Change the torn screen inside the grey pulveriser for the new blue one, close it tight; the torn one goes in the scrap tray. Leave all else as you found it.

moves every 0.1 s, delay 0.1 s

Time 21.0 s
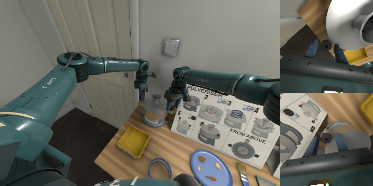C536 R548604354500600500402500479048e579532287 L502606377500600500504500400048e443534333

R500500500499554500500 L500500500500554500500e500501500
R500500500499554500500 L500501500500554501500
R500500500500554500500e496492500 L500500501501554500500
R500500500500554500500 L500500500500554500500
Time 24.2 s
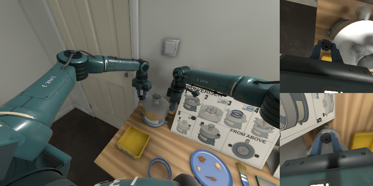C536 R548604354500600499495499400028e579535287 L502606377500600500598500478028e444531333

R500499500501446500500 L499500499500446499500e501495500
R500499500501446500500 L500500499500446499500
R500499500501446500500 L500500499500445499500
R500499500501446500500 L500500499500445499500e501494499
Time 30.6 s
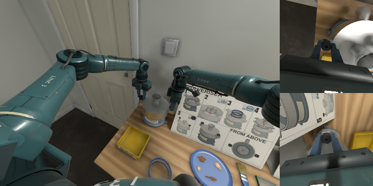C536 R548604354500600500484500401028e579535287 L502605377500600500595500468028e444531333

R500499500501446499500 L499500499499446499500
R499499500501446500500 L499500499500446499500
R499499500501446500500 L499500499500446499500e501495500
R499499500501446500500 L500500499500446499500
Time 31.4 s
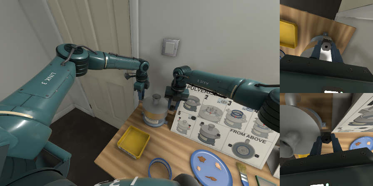C536 R548604354500600499600500493028e580538287 L502605377500600500524500597028e446527332

R500499500501469500500 L500500500500469499500
R500499500501489500500 L500500500500489500500
hold
hold
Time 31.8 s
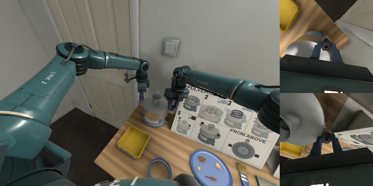C536 R548604354500600500598500521028e580539287 L502605377500600500495500600028e446526332

R500499500500501500520 L500500500500502499520
R500499500500503500500 L500500500500503499500
R500499500501506500500 L500500500500506500500
R500500500501513500500 L500500500500513500500
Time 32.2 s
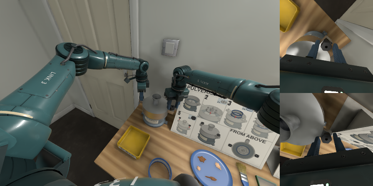C536 R548604354500600500599500516048e581538287 L502605377500600500500500600048e446527332

R500501500500530500500e499496500 L500500500500529500500e500500500
R500501500499545501500 L500500500500545500500
R500500500499552501500 L500499500501553500500
R500500500500554500500 L500500500501554500500e498504501
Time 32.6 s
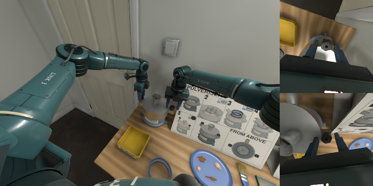C536 R548604354500600500590500457048e580537287 L502605377500600500557500582048e445528332

R499500500500554500500 L500500500500554500500
R500500500500554501500 L500500500500554500500
R501500500500555501500 L499500500500554500500e499504501
R500500500499554500500 L500500500500554500500
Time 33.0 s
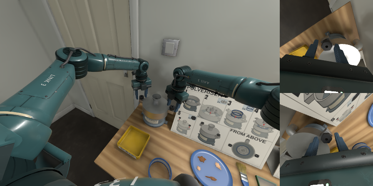C536 R548604354500600500529500404048e580536287 L502605377500600500599500513048e444530333

R500500500499554500500e496493500 L501500500501554500500
R500500500500554501500 L500501500501554500500
R500500500500554501500 L500500500500554501500e501502500
R500500500499554500500 L500500500500554501500
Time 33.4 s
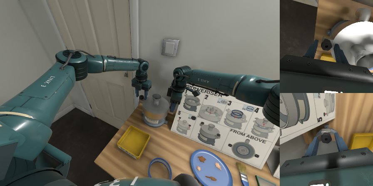C536 R548604354500600500449500414048e579534287 L502605377500600500577500436048e444532333

R500500500499554500500 L500500500500554500500
R500500500500554500500 L499500500500554500500e498503500
R500500500500554500500 L500500500501554500500
R500500500500554501500 L501500500501554500500
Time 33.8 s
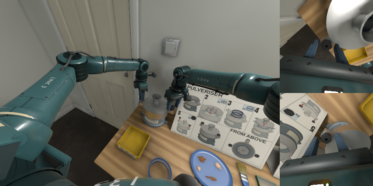C536 R548604354500600500401500490048e578532288 L502605377500600500494500400048e443534333

R500500500500554500500 L500500500500554500500e499502500
R500500500499554500500 L499500501500554500500
R499500500499554501500 L500499500500554500500
R500500500500554500500 L500500500500554500500e500501500
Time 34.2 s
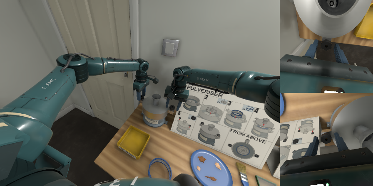C536 R548604354500600500419500558048e577531288 L502605377500600500429500429048e443536333

R501500500500554500500 L500500500501554500500
R500499500500554500500 L500500500501554500500
R500500500499554500500 L500501500500554500500e500502500
R500500500499554501500 L500500500500554500500
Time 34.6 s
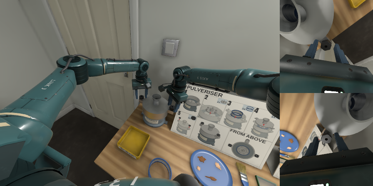C536 R548604354500600500488500599048e576528288 L502605377500600500400500505048e443536333

R500500500500554501500e495492500 L501499500501554500500
R500500499500550500460 L500500500501550500460
R500500500500530500460 L500500500500530500460
R500500500500508500460 L500500500500508500460
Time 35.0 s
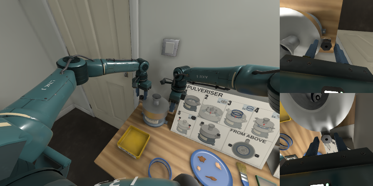C536 R548604354500600500553500585032e574525287 L502605377500600500425500566035e442537333

R500500500500495500463 L500500500500496500461
R500500500500487500500 L500500500500487500500e501497500
R500500500500471500500 L499500501500470500500
R500500500500454500500 L499500501500454500500
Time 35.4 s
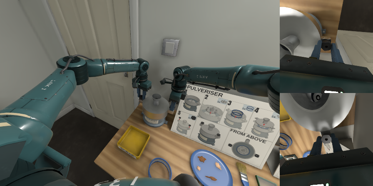C536 R548604354500600500532500595028e575526288 L502605377500600500412500547028e442537333

R500500500500447499500 L499500501500447500500e501497500
R500500500500446499500 L499500501500446500500
R500500500501446500500 L499500501499446500500e503495500
R500500500501446500500 L499500500499445500500
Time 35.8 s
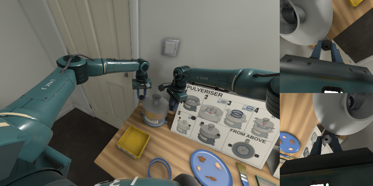C536 R548604354500600500452500588028e576529288 L502605377500600500405500468028e443535333

R500500500501446499500 L499500500500445500500
R500500500501446499500 L499500500500446500500
R500500500501446500500 L499500500500446500500e501497500
R500500500501446500500 L499500500500446500500
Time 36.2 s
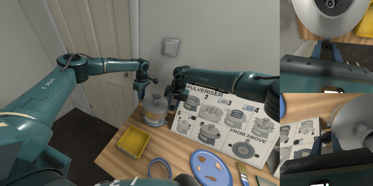C536 R548604354500600499401500514028e578532288 L502605377500600500470500405028e443535333

R500500500501446500500 L499500500499446500500e501495499
R500499500501446500500 L499500500499446499500
R500499500502446500500 L499500500500446499500
R500499500502445500500 L499500500500445500500e500495499
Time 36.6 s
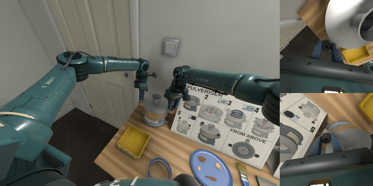C536 R548604354500600499416500445028e579534287 L502605377500600500540500408028e444533333

R500499500501445500500 L499500500499445500500
R500499500501446500500 L499500500500446499500
R500499500501446500500 L499500500500446499500e499495499
R500499500501446500500e501498499 L499500499499446499500
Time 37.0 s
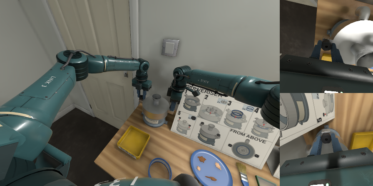C536 R548604354500600499485499401028e579536287 L502605377500600500595500468028e444531333

R500499500501446500500 L499500499500446499500
R500499500501446500500 L499500499500446499500
R500499500502446500500 L500500499499446499500e501494499
R500499500502446500500 L500500500500446499500
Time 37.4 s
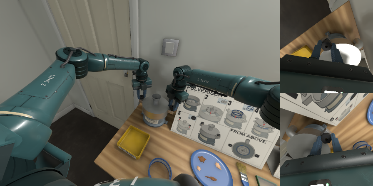C536 R548604354500600499570499429028e579536287 L502605377500600500582500557028e445529332

R500499500501446500500 L500500500500446499500
R499499500501446500500 L500500500500446499500e501495499
R499499500501446500500 L500500500500446500500
R499499500501450500500 L500500500500450500500
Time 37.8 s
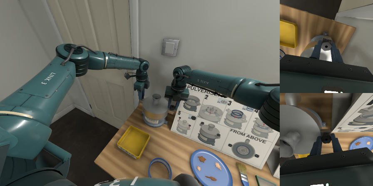C536 R548604354500600499600499493028e580537287 L502605377500600500523500597028e446527332

R500499500501469500500 L500500500500469499500
R500499500501489501500 L500500500500489500500
hold
hold
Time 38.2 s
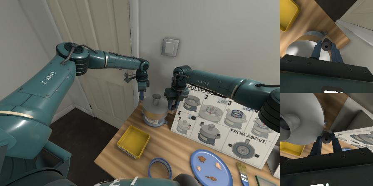C536 R548604354500600500598500521028e580538287 L502605377500600500496500600028e446527332

R499499500500500500514 L500500500500500500514
hold
hold
hold
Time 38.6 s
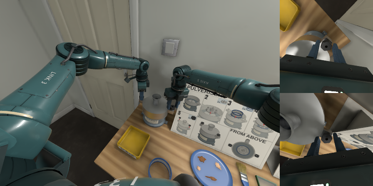C536 R548603354500600500598500521042e580538287 L502605378500600500495500600042e446527332

R500501500501504501500 L500500500500504500500e500497499
R500501500500522500500 L500500500500522500500e500500500
R501500500499541500500 L500500500500541500500
R500500500500549500500 L499501500500549500500e497505501
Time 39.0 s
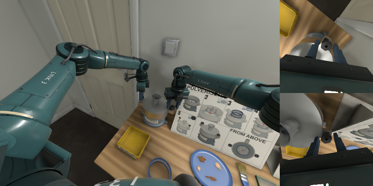C536 R548603354500600500599500489042e580538287 L502605378500600500528500596042e446527332

R500500500500551500500 L500500500500551499500
R500500500500552501500 L501500499500551500500
R500500501500551501500 L500500500500551500500e499503500
R500500500500551501500 L500500500500551500500
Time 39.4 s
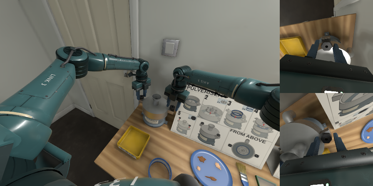C536 R548604354500600500562500422042e580537287 L502605377500600500587500549042e445529333

R500500500499551500500e497495500 L500500500501551500500
R500500500499551500500 L500500500500551500500
R499500500500551500500 L500500500500551500500e501502501
R500500500500551501500 L500500500500552500500
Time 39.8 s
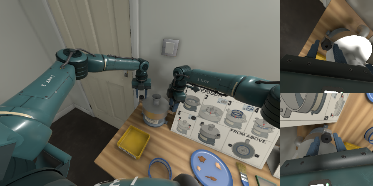C536 R548604354500600500489500401042e579535287 L502605377500600500596500473042e444531333

R500499500500551501500 L500499500500552500500
R501500500500552500500 L499500500500551500500
R500500500499551500500 L500501500501551500500e499501500
R500500500499551501500 L500500500501551500500
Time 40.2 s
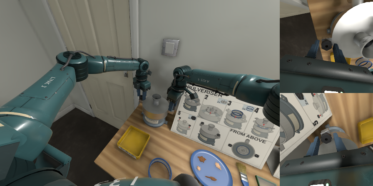C536 R548604354500600500422500438042e579534287 L502605377500600500548500412042e443533333

R500500500500551500500 L500499500500551500500
R500500500500551500500 L500500500500551500500
R500500500500551500500 L500501500501551500500e499501500
R500500500499551500500e495493500 L500501500501551500500
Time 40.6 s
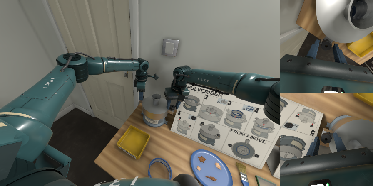C536 R548604354500600500401500511042e578532287 L502605377500600500472500404042e443534333

R500500500499551501500 L500499501500551500500
R500500500500551500500 L499500500500551501500
R501500500500551500500 L500500500501551500500e500502501
R500500500500551500500 L501500500500551500500
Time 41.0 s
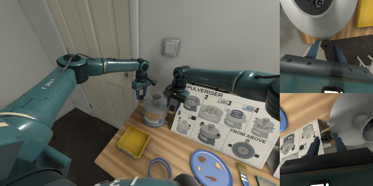C536 R548604354500600500438500578042e577529287 L502605377500600500412500452042e443535333

R500500500499551500500 L500500500500551500500
R500500500499551501500 L500501500500551500500e500501500
R500500500500551500500 L500500500500551500500
R500500499500551500500 L501499500501551500500
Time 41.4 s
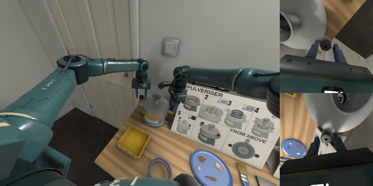C536 R548603354500600500511500599042e575527288 L502604378500600500404500528042e443536333

R500500500500548500500 L500500500501548500500e498502500
R500500500500530500500 L500500500500530500500
hold
L500500500500501500500
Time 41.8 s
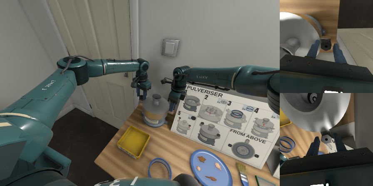C536 R548604354500600500554500584042e574526288 L502605377500600500426500568042e442537333

R500500500500500500460 L500500500500500500460
R500500500500500500460 L500500500500500500460
R500500500500500500463 L500500500500500500460
L500500500500500500467
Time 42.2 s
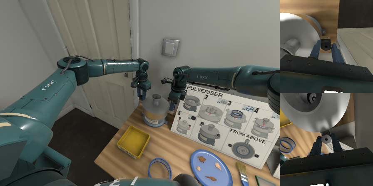C536 R548604354500600500555500584028e574526287 L502605377500600500427500568029e442537333

hold
hold
R500500500500496500500 L499500500500496500500
R500500500500477500500 L499500500500476500500
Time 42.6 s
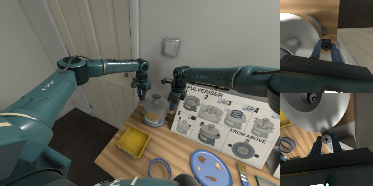C536 R548604354500600500552500585028e574526288 L502605377500600500425500566028e442537333

R500500500500456500500 L500500500500456500500e502495500
R500500500500447500500 L500500500500447500500
R500500500500446500500 L499500500500446500500
R500500500501445500500 L499500500500445500500
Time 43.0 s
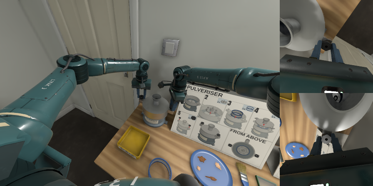C536 R548603354500600500481500598028e576529288 L502605377500600500400500498028e443536333

R500500500501445500500 L499500500500445500500e501497500
R500500500501446499500 L499500500500446500500
R500500500501446500500 L499500500500446500500e502495500
R500500500501445500500 L499500500500445499500
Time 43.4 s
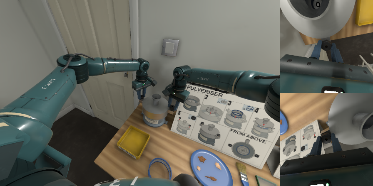C536 R548603354500600499415500552028e578531287 L502605377499600500434500425028e443535333

R500500500501445500500e502501499 L499500500500445499500
R500500500501446500500 L499500500500445499500
R500500500501446500500 L499500500500445499500e500496500
R500500500501445500500 L499500500500446500500
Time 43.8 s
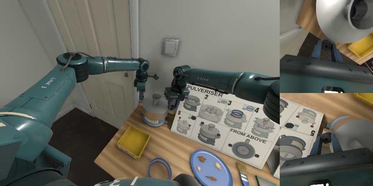C536 R548603354500600499404500472028e578532288 L502604377500600500513500401028e444533333

R500500500502445500500 L499500500500446500500
R500499500502446500500 L499500500500445499500e501494500
R500499500501446500500 L499500500500445499500
R500499500501445500500 L499500500500445499500
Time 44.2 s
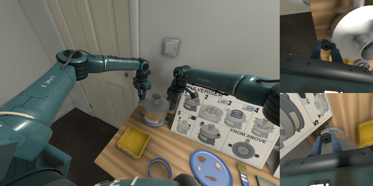C536 R548603354500600500457500410028e579534287 L502604377500600500582500443028e444531333

R500499500501445500500 L499500500500446499500
R500499500501446500500 L499500500500446499500e501495500
R500500500501446500500 L499500500500445499500
R499500500501445499500 L500500499500445499500
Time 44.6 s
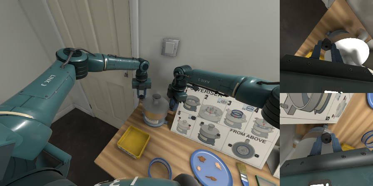C536 R548603354500600500548500412028e580536287 L502604378501600500595499533028e444530333

R499500500500445499500 L500500500499446500500e503494499
R500500500500446500500 L500500500499446500500
R500500500500446500500 L500500500500446500500
R500500500501446499500 L500500500500446500500e502494499
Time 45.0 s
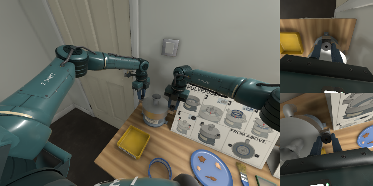C536 R548603354500600500597500476028e580538287 L502604378500600500540500592028e445528332

R499499500501449499500 L500500500500449500500
R500497500500468500500 L500497500500468500500
R500495500 L500495500
L500496500
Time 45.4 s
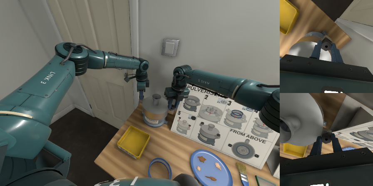C536 R548602354500600500599500515028e581538287 L502603378500600500502500600028e446526332

L500498500500500500500
hold
L500500500
R500498500 L500499499
R500493500 L500493499
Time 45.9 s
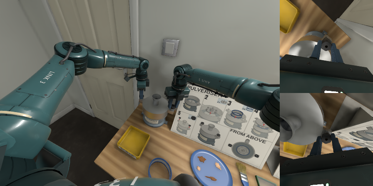C536 R548602354500600500599500514028e581538287 L502603377500600500502500600028e445526332

R500488497500499500500 L500488496500501500500
R500490487500498500500e513488494 L500490485500506500500
R501495476500497500500 L500495473500510500500e487488496
R501498463500495500500 L501499462500514500500e485487495
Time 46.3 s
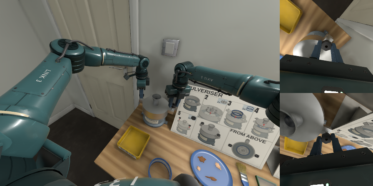C536 R548598350500600500599500517028e586533285 L502599373500600501508499600028e442522331

R502499454499494500500 L503500455499517500500e486489495
R502500451499493500500 L508500453499518501500
R501500450499493500500 L513500455500518501500
R502500450499493500500 L520500458500518500500
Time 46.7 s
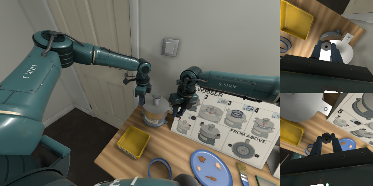C536 R549598330500600501597499526028e601529276 L505599353500600500533500594028e439518329

R502500450499493500500 L526500460499518500500
R502500450499493500500e522493479 L529500461499518500500e524495500
R502501450499493500500e520493479 L529501462500518500500e527495500
R502504450499493500500e518498480 L526506466500518500500e526501501
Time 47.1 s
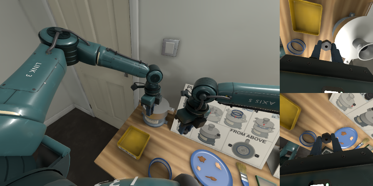C536 R550598305500600501593499538028e611526266 L518599334500600500561500579028e448516329

R501510453499493500500e516502483 L522513471500518500500e525505501
R501523462499492500500 L517522478499518500500e522510502
R501535472499491500500 L512529485500517500500
R500544485500492501500 L507538492500517499500
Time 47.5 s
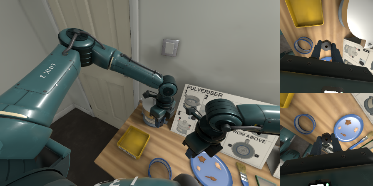C536 R550605290500600500588500547028e617531262 L525607324500600500578500562028e459520330

R500547495500493500500 L503544497500518499500
R500548499500493500500 L501547499500518500500
R499546500500493500500 L500547500500517500500e512528502
R500537500500495500500 L500540500500515500500e512522500
